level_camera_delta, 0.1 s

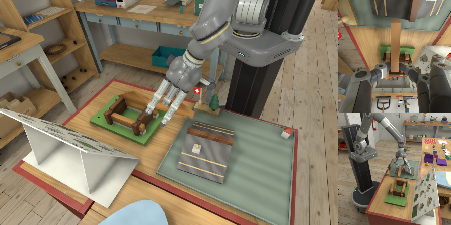R -22 452 515, -41 90 14, -42 -5 -91, 14, tips 0 -20 175, 30 104 173, 0 17 177, -30 99 175. Camera 633, -4 71 70, 100 5 0

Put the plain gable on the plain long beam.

R448497503499502501486t500511496i500503498m500482493r500500500
